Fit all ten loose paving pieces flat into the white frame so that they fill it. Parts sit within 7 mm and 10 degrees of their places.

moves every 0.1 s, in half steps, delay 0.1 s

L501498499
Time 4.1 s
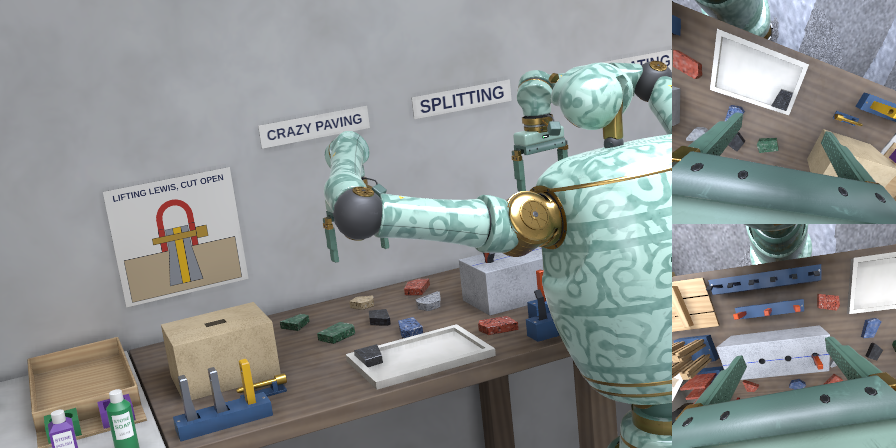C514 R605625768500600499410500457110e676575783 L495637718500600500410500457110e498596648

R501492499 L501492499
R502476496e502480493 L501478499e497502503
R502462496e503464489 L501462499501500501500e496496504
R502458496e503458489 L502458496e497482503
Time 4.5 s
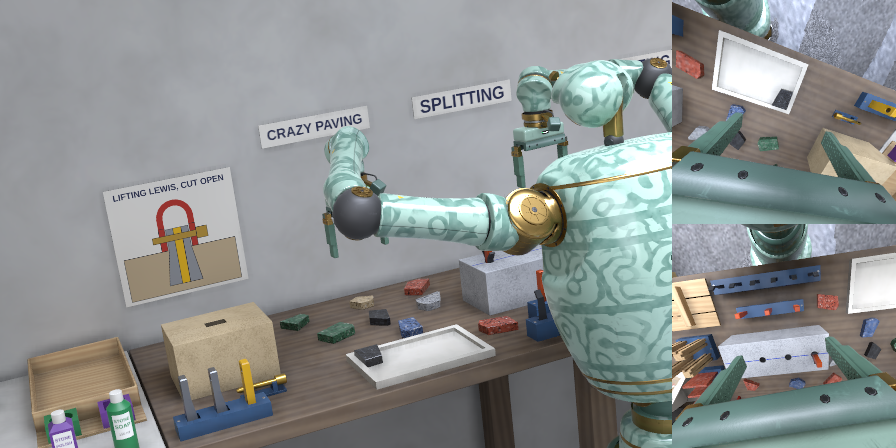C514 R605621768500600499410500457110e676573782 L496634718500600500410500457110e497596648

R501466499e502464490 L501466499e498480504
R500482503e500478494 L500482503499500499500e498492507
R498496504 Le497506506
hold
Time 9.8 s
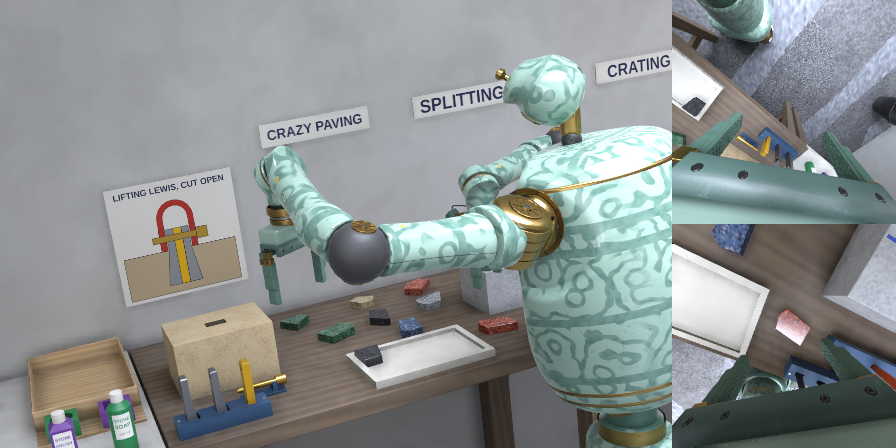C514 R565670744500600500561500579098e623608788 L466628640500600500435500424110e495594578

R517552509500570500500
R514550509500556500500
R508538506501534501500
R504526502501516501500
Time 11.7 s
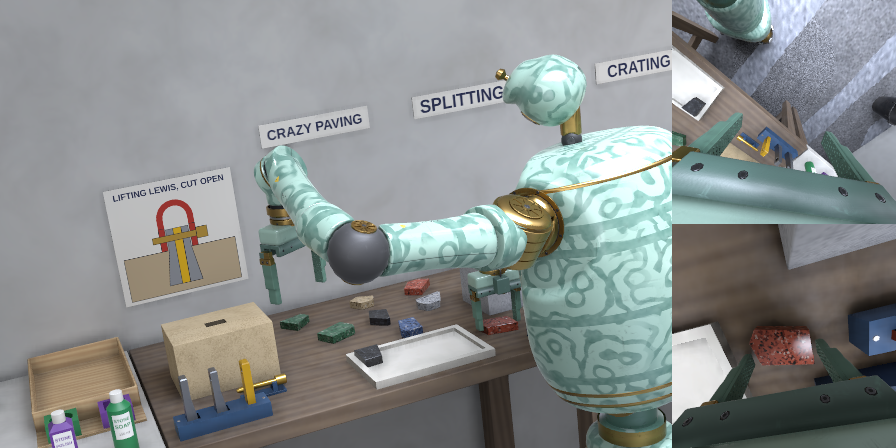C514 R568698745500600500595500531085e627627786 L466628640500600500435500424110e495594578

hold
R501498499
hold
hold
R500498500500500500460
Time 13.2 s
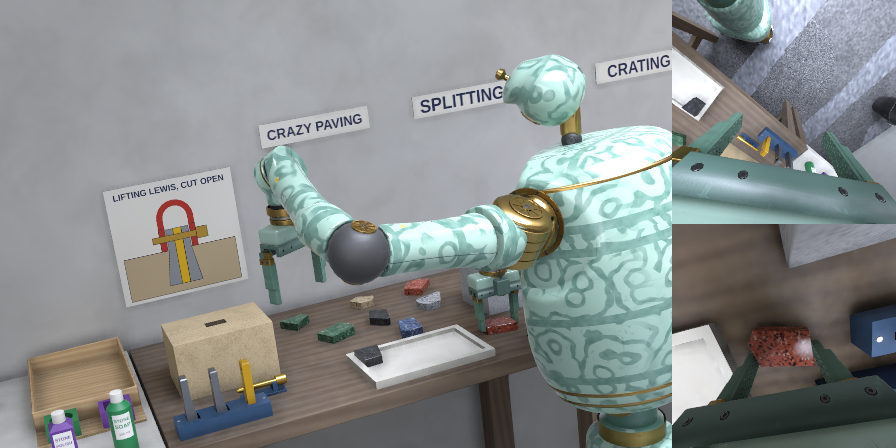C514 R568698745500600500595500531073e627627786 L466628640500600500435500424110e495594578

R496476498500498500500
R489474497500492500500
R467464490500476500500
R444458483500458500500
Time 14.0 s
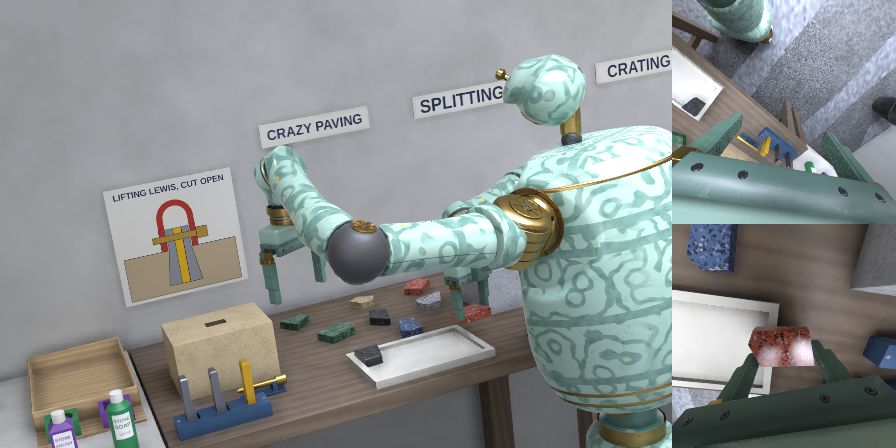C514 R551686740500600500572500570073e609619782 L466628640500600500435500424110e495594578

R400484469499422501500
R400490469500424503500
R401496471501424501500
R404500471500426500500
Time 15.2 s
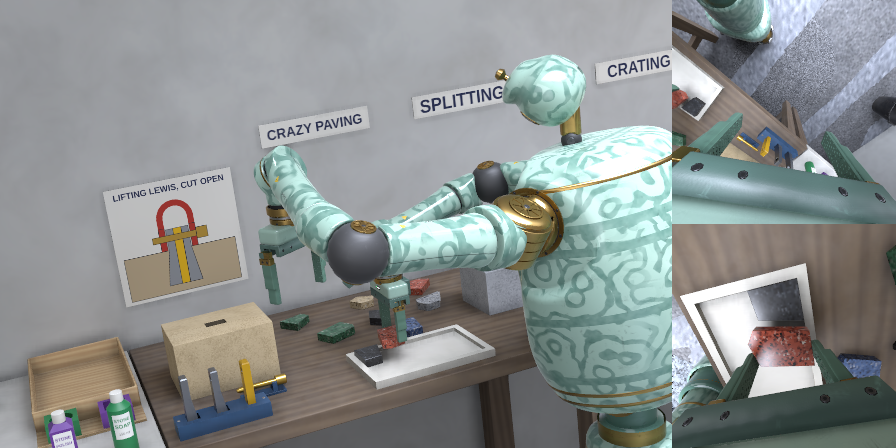C514 R508688726500600500467500594073e573615753 L466628640500600500435500424110e495594578

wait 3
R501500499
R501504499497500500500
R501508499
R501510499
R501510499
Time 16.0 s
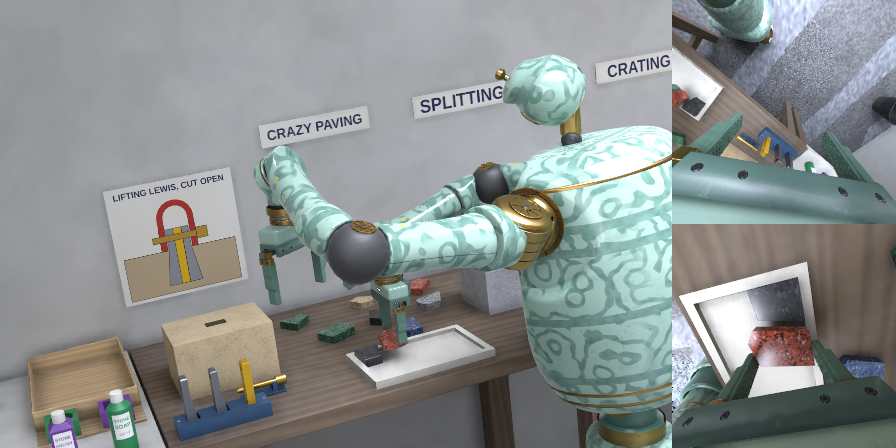C514 R508689726500600499467501594073e573616753 L466628640500600500435500424110e495594578

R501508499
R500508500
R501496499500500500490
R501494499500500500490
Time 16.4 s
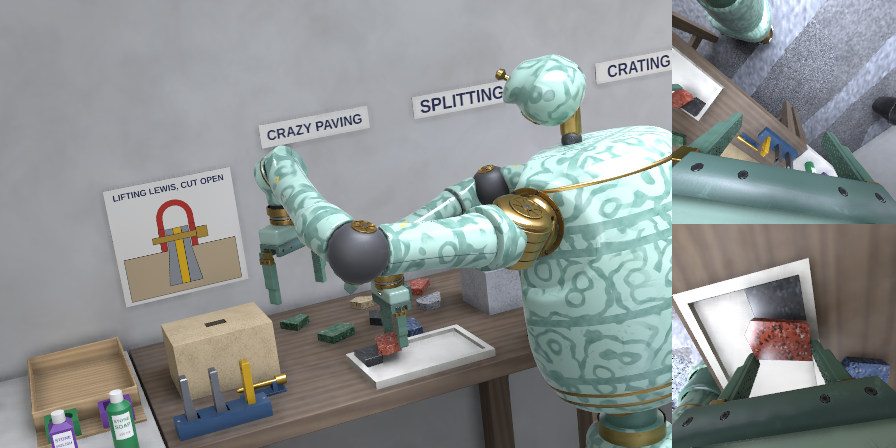C514 R509691726500600499467501594063e573617753 L466628640500600500435500424110e495594578

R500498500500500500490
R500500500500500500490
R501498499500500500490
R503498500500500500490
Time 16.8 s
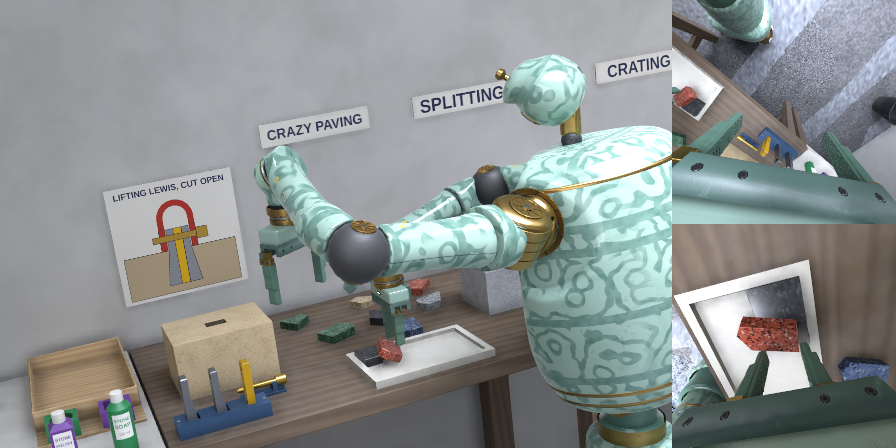C514 R508691726500600499467501594043e573617753 L466628640500600500435500424110e495594578

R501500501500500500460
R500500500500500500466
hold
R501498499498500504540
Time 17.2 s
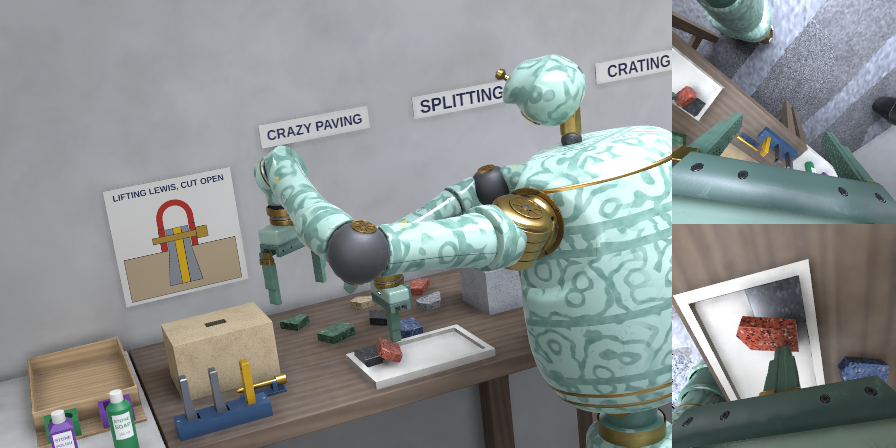C514 R508691726500600499467501594000e573617753 L466628640500600500435500424110e495594578

R503496497498502515540
R505494493499504525540
R505492490498504531540
R503494489497506532540
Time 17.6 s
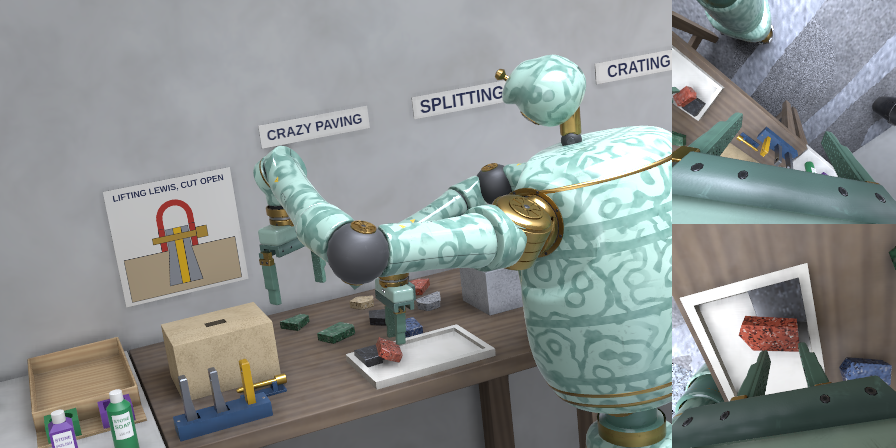C514 R509690725490599498468498595040e577617758 L466628640500600500435500424110e495594578

R502496490497506535520
R502498490497506535500
R499502490497504532500
R496506490497504527500
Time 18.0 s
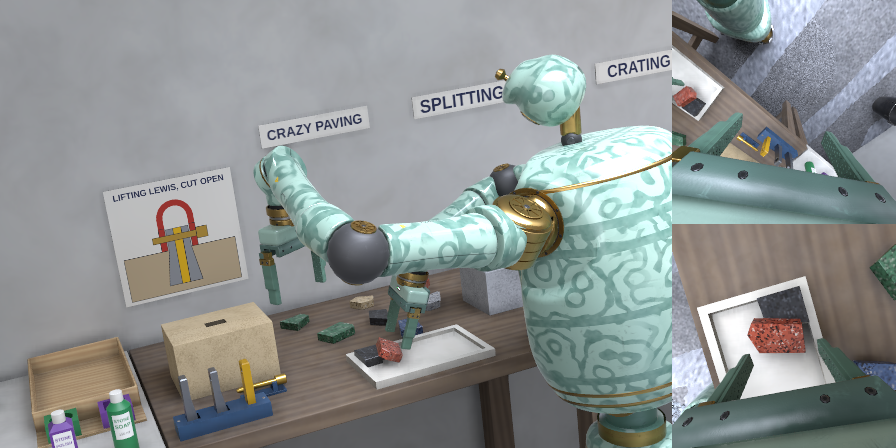C514 R509689723464593497474493596089e586621767 L466628640500600500435500424110e495594578

R493512493498502518500
R490516495498500510500
R490518498
R492516500
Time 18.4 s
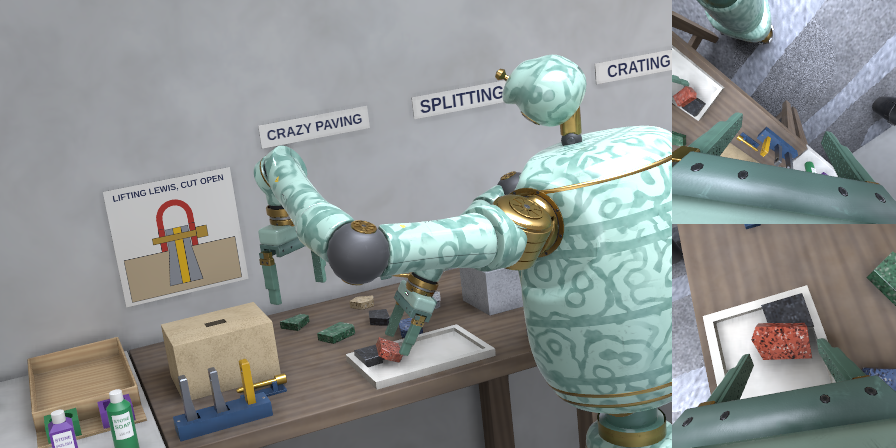C514 R508692721451587496477492597089e589626769 L466628640500600500435500424110e495594578

R493512501501502501500
R497506500
R499502499500500500500
hold
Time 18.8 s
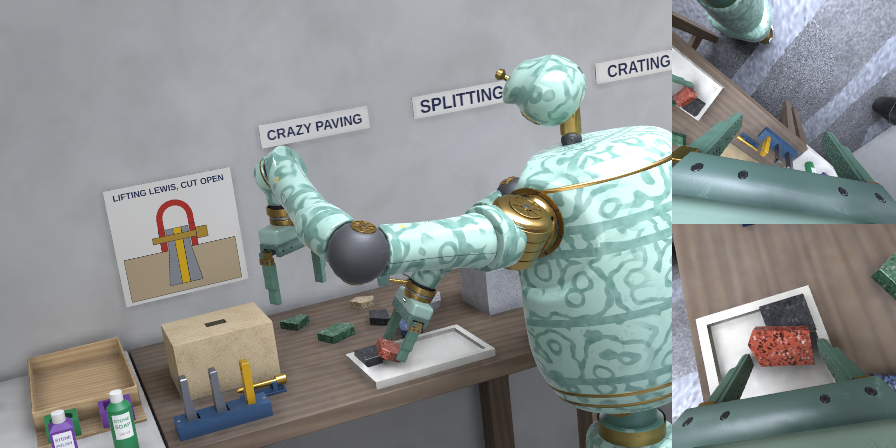C514 R506695721450587496477491597089e589628767 L466628640500600500435500424110e495594578

hold
hold
R503500500500500500460
R503500500500500500460
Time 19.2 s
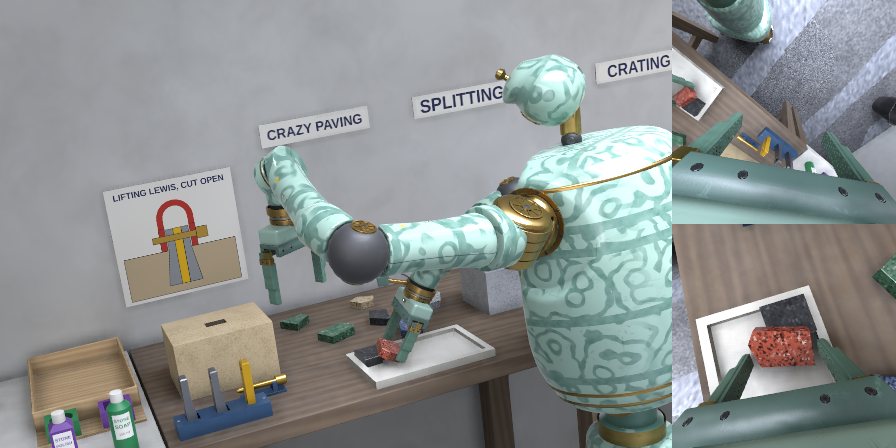C514 R506695721451587496477491597084e588629767 L466628640500600500435500424110e495594578

R501500499500500500490
R500500500500500500490
R500500500500500500490
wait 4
R500492500
R500486500500500497500
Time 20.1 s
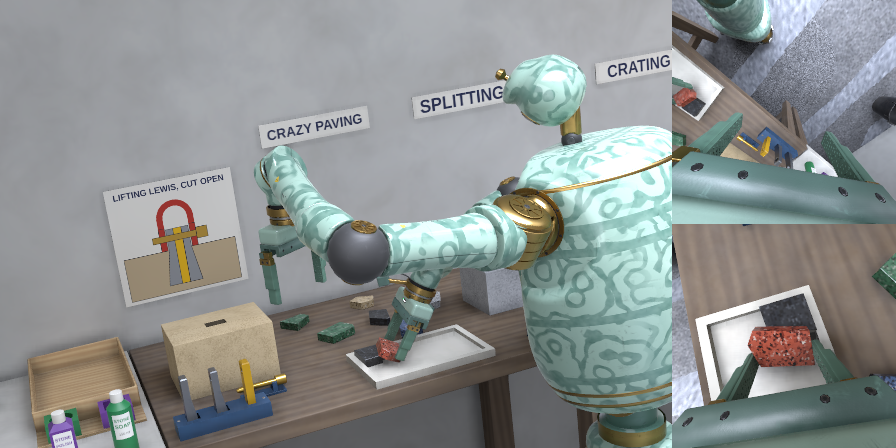C514 R506695721451587496477491597073e589628767 L466628640500600500435500424110e495594578

R503480503501498486500
R505478506503496473500
R508480509503496468500
R507482510503496465500
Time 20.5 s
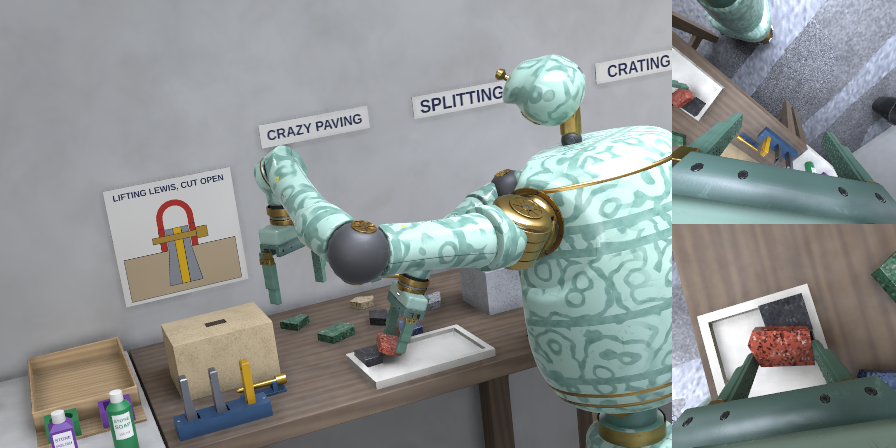C514 R507691722463593497474493596073e585623766 L466628640500600500435500424110e495594578

R506486513503494465500
R505490512503494468500
R505492509503496470500
R505494509503498473500
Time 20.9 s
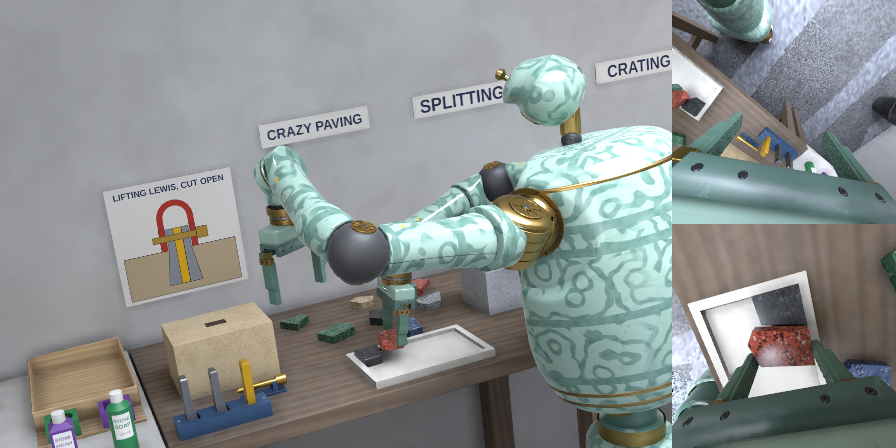C514 R508689725489599498469498595073e578617759 L466628640500600500435500424110e495594578

R505496506502498485500
R503498503502498493500
hold
hold
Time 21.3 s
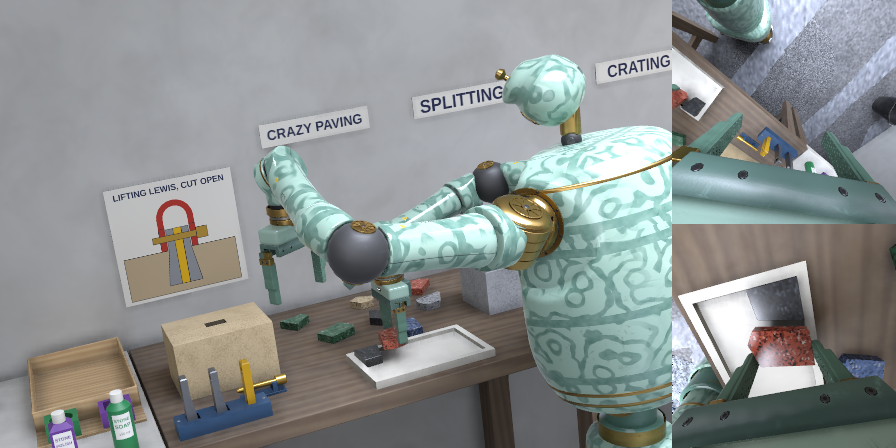C514 R509689726500600499467501595073e574615754 L466628640500600500435500424110e495594578

hold
R501498499
R501502499500500497500
R501506499
R500508497
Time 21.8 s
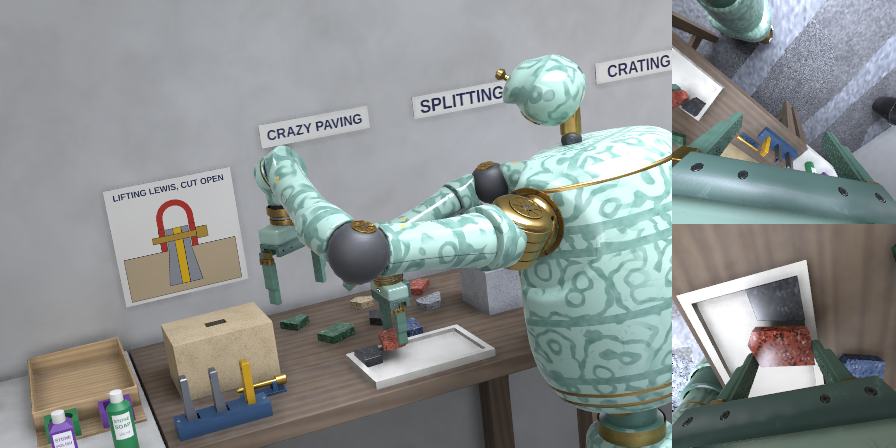C514 R509689726501600500467501595073e573615753 L466628640500600500435500424110e495594578

R501508499
R501508499
R500508500
R497508500
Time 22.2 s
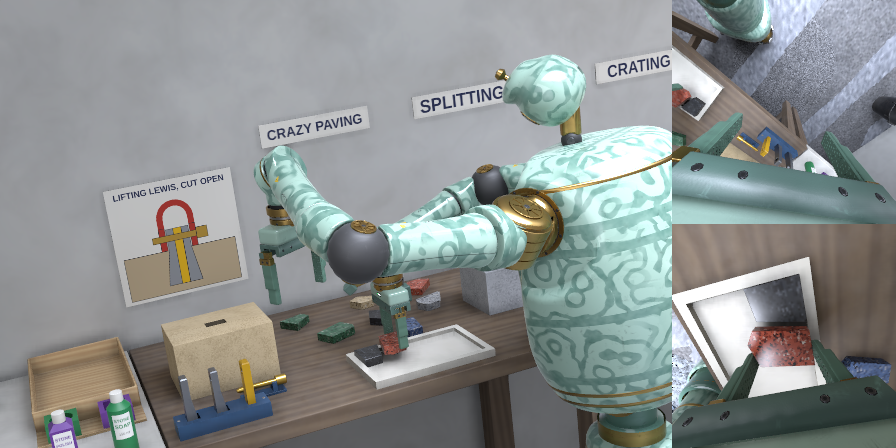C514 R509692726502600500467501595073e573616752 L466628640500600500435500424110e495594578

R499508499
R501508499
R500508500
R497508503
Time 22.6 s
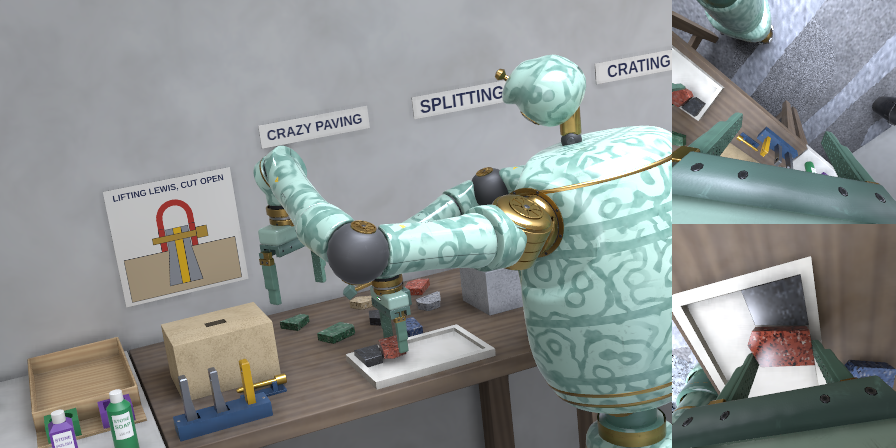C514 R508694725501600500467501595073e572618751 L466628640500600500435500424110e495594578

R497506503
R499504501
R500502500
hold
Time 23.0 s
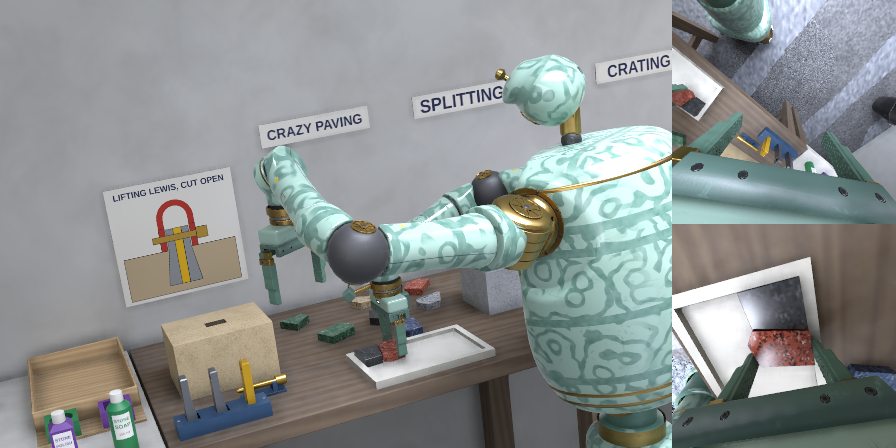C514 R508696726501600500467501595073e572619750 L466628640500600500435500424110e495594578

R501500499
hold
R500500500
R500502500
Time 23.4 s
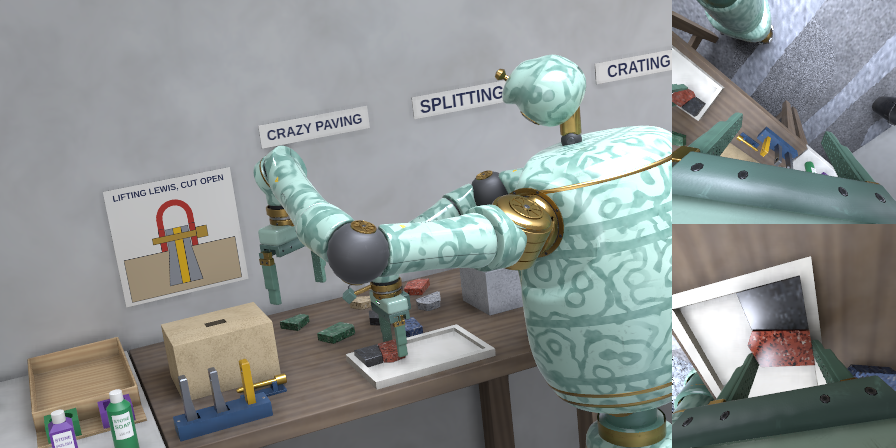C514 R508696726501600500467501595073e572619750 L466628640500600500435500424110e495594578

hold
R500498500
hold
hold
hold
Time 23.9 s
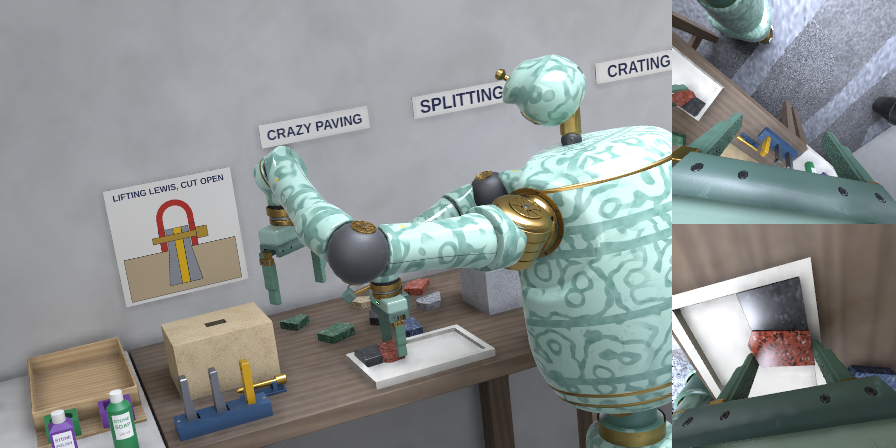C514 R507696726501600500467501595073e572619750 L466628640500600500435500424110e495594578

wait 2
R503500500500500500510
R503500500500500500507
hold
R501498499
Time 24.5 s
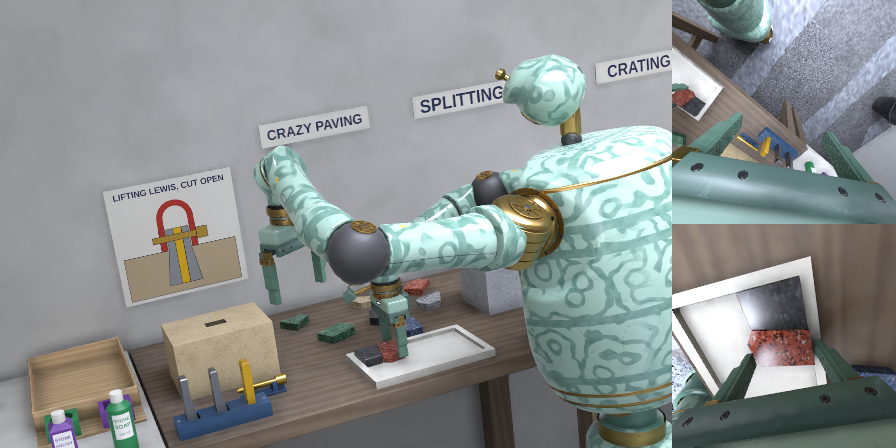C514 R508696726501600500467501595080e572619750 L466628640500600500435500424110e495594578

hold
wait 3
R500482500500500503500
R501468501
R504466510501506501500
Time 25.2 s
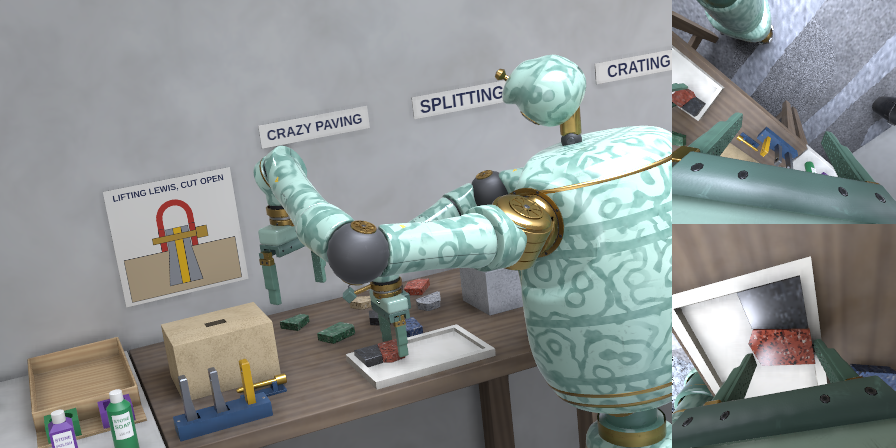C514 R508695726501600500467501595080e572618751 L466628640500600500435500424110e495594578

R507472523500514500528
R517468552500528500500
R527464581500544500500
R533466602500556500500
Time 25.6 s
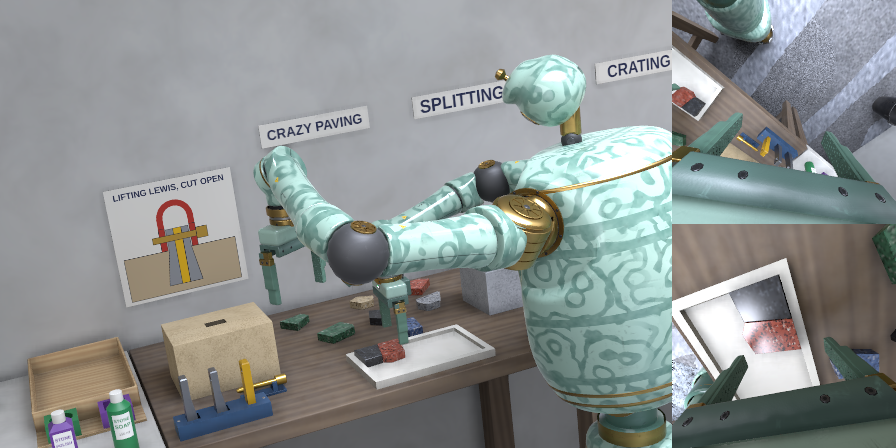C514 R509688732500600500479500598108e575614756 L466628640500600500435500424110e495594578

R536474608500560500500
R532490601500556500500
R528504585500546500500
R520514555500530500500
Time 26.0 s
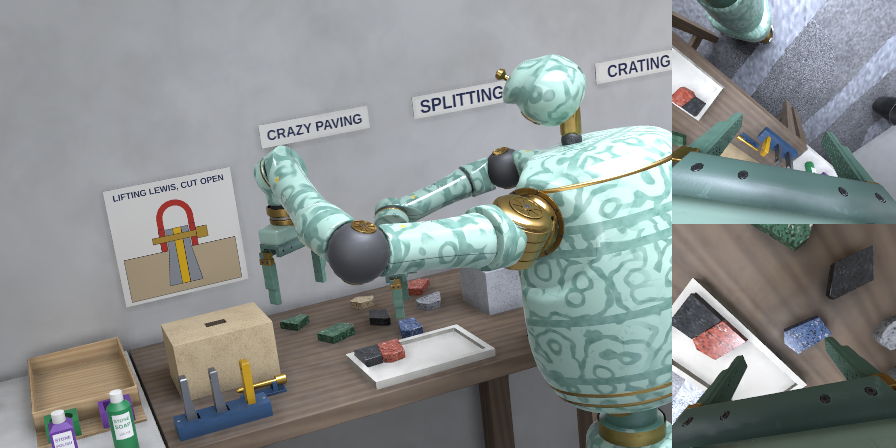C514 R516683755500600500521500598108e585611768 L466628640500600500435500424110e495594578

R509516525500514500500
R504510507
R501502501
hold
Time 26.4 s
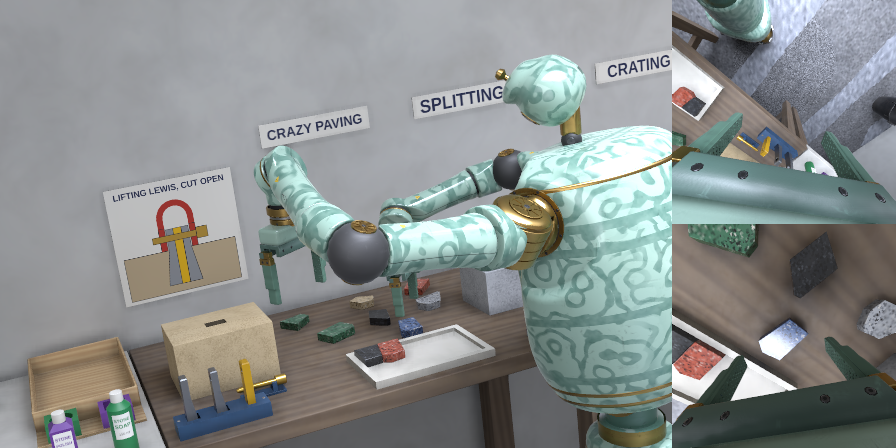C514 R518686763500600499536501593108e589613771 L466628640500600500435500424110e495594578

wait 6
R501498499
hold
hold
hold
R497518500
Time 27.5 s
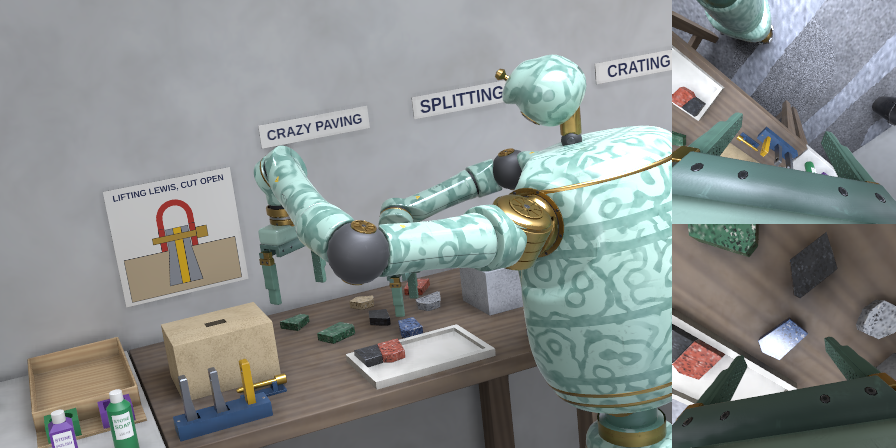C514 R518685762500600500535500594108e589613771 L466628640500600500435500424110e495594578

R494536500500498500500
R496544498
R500544500500498500488
R501534499
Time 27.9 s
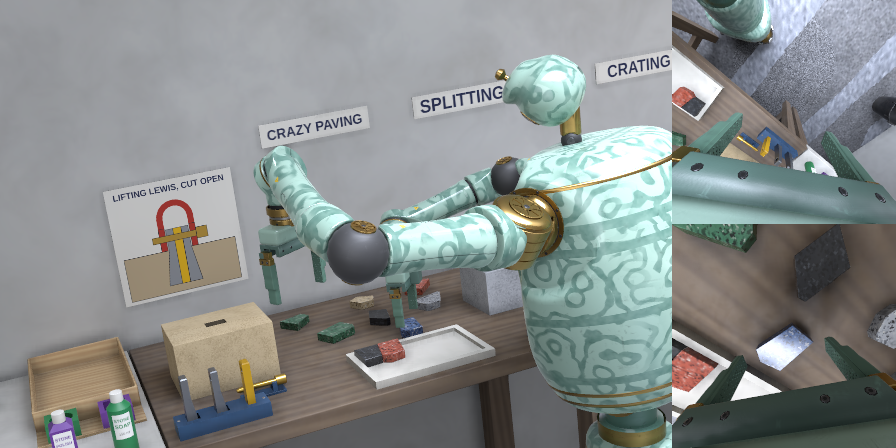C514 R517693762500600500534500594108e587617769 L466628640500600500435500424110e495594578

R501522499
R500510500
hold
hold
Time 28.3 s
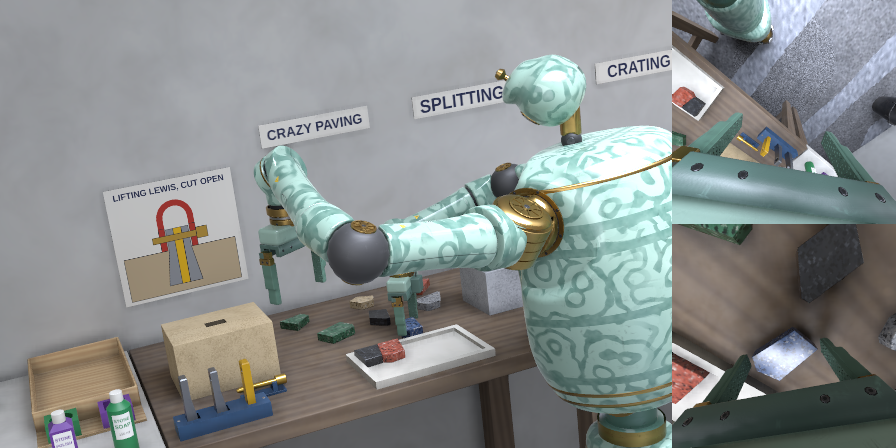C514 R517698762500600499534500594096e586620768 L466628640500600500435500424110e495594578

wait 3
R501500499500500500460
R501500499500500500460
R501498499500500500460
R500498500500500500490
R501498501500500500490
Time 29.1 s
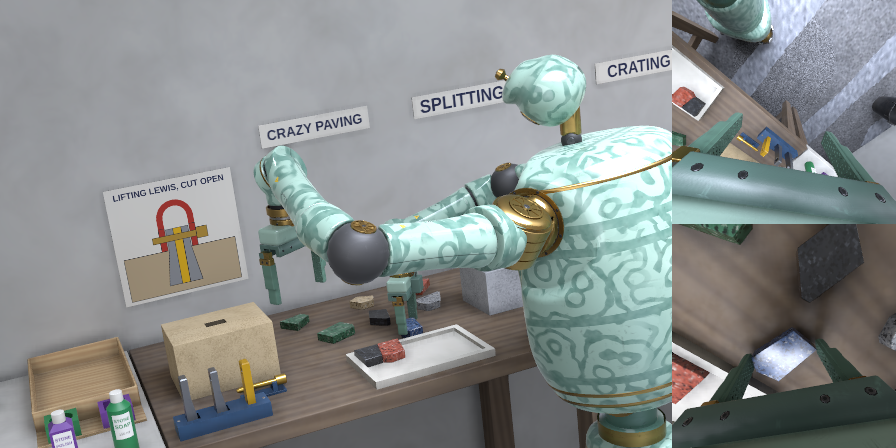C514 R517698762500600500534500594084e586620768 L466628640500600500435500424110e495594578

R501498499500500500490
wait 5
R500490500
R500480500
R501474499501496501500
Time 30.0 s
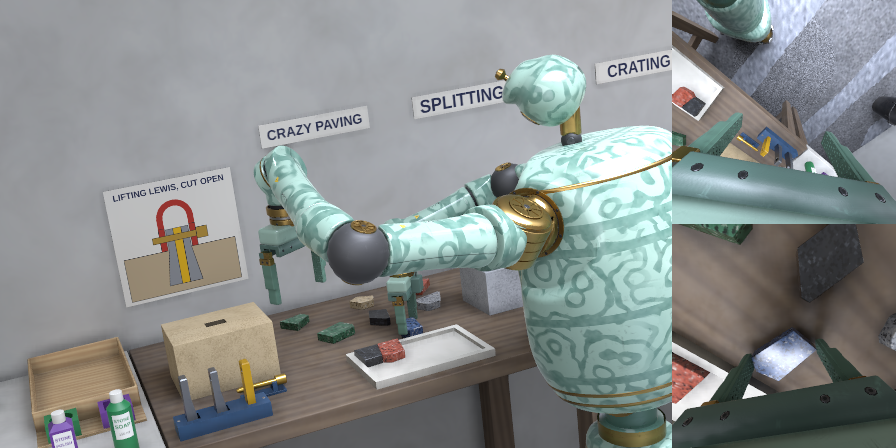C514 R517697762500600500534500594084e586620768 L466628640500600500435500424110e495594578

R500474492500488500500
R498470480500468500500
R498466464500446500500
R498470456500430500500
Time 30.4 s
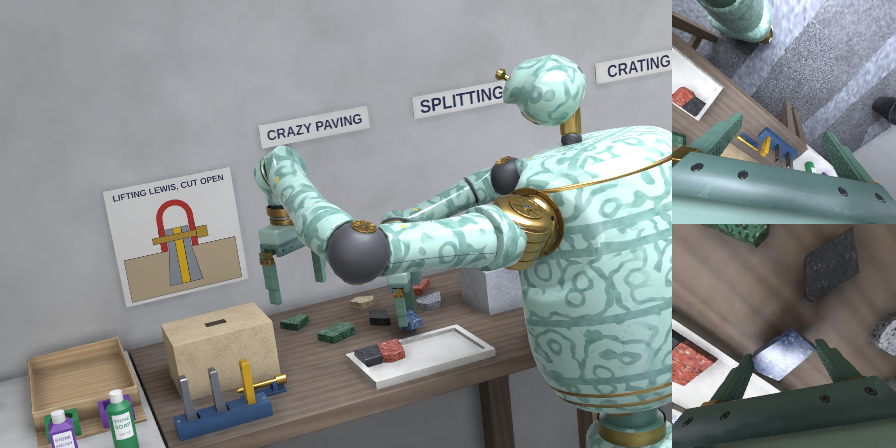C514 R517692760500600500522500598084e587616769 L466628640500600500435500424110e495594578

R498476450499420499500
R496478447499416499500
R496480447500416500500
R496484447500416500500
